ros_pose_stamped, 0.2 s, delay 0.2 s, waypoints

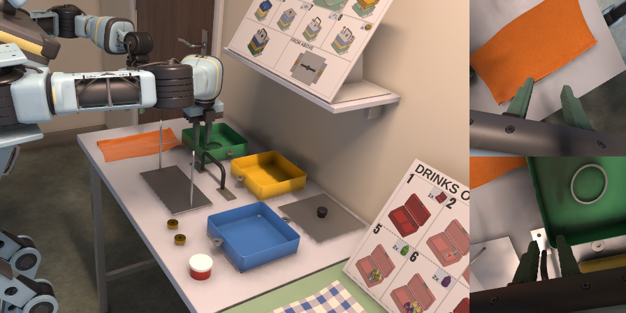R 598 -132 80, 1 1 -100, 100 -3 1, 26. L 479 100 107, -12 -11 -99, -68 74 0, 40. Base. Camera -51 -1208 711, 52 71 -48, 83 -54 9
right_pose: {position: {x: 0.5982, y: -0.1319, z: 0.0800}, orientation: {x: -0.719, y: -0.695, z: -0.005, w: 0.001}}
right_gripper: {position: 0.0260}
left_pose: {position: {x: 0.4792, y: 0.1004, z: 0.1074}, orientation: {x: 0.362, y: -0.928, z: 0.030, w: 0.078}}
left_gripper: {position: 0.0404}
base: {forward: 0.0000, left: 0.0000, turn_left: 0.000}

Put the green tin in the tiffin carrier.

right_pose: {position: {x: 0.5982, y: -0.1319, z: 0.0400}, orientation: {x: -0.715, y: -0.699, z: -0.006, w: -0.002}}
left_pose: {position: {x: 0.4791, y: 0.1005, z: 0.1083}, orientation: {x: 0.360, y: -0.929, z: 0.030, w: 0.080}}
base: {forward: -0.0002, left: -0.0001, turn_left: 0.000}
